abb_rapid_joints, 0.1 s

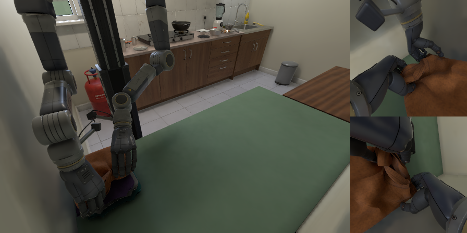R joints 18 21 -15 69 3 -72 -42, 499 -285 888, -21 -43 -88, 78 47 -42, 52, tips 15 13 124, 21 81 125, 4 81 125, -13 81 122, -28 83 110. L joints -29 20 -37 55 -55 -35 95, 474 -176 896, 35 -29 -89, -88 21 -42, 30, tips 15 -21 124, 21 -67 126, 4 -67 125, -12 -67 122, -28 -69 109. Torso joints 769. Base. Camera 838 -180 1354, -67 42 -61, 54 84 -2
T_ROB_R: MoveAbsJ [18.2,21.1,-15.4,69.3,3.1,-72.2,-42.2], vmax, fine, tool0;
T_ROB_R: g_MoveTo 52.2;
T_ROB_R: Set_thumb [15.3,13.4,124.0];
T_ROB_R: Set_index [21.1,80.6,125.3];
T_ROB_R: Set_middle [4.0,80.6,125.3];
T_ROB_R: Set_ring [-12.9,81.1,121.8];
T_ROB_R: Set_little [-28.1,83.3,109.6];
T_ROB_L: MoveAbsJ [-28.8,20.3,-37.5,55.4,-55.3,-35.2,94.6], vmax, fine, tool0;
T_ROB_L: g_MoveTo 30.4;
T_ROB_L: Set_thumb [15.2,-21.3,123.8];
T_ROB_L: Set_index [21.1,-66.6,125.8];
T_ROB_L: Set_middle [4.2,-66.8,125.4];
T_ROB_L: Set_ring [-12.4,-67.3,121.9];
T_ROB_L: Set_little [-27.8,-69.3,109.2];
Set_torso [769.5];
Set_base [0.0,0.0,0.0];

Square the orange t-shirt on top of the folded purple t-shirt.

T_ROB_R: MoveAbsJ [18.3,20.5,-15.2,69.4,3.4,-70.9,-41.9], vmax, fine, tool0;
T_ROB_R: g_MoveTo 61.9;
T_ROB_R: Set_thumb [15.2,11.3,124.5];
T_ROB_R: Set_index [22.1,94.6,125.2];
T_ROB_R: Set_middle [4.0,82.1,125.3];
T_ROB_R: Set_ring [-12.9,82.6,121.8];
T_ROB_R: Set_little [-27.0,84.7,109.6];
T_ROB_L: MoveAbsJ [-28.6,20.2,-37.6,55.1,-57.9,-34.7,97.2], vmax, fine, tool0;
T_ROB_L: g_MoveTo 41.3;
T_ROB_L: Set_thumb [15.2,-13.6,123.8];
T_ROB_L: Set_index [21.1,-71.4,125.6];
T_ROB_L: Set_middle [4.2,-71.5,125.2];
T_ROB_L: Set_ring [-12.4,-71.8,121.9];
T_ROB_L: Set_little [-27.7,-73.7,109.2];
